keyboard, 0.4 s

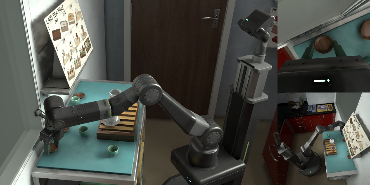R -353 898 1003, -19 98 9, 40 0 92, 57. Base. Camera 927, 1 52 85, 100 -2 0

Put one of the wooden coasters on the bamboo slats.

> d21 r17 w6 q1 x10
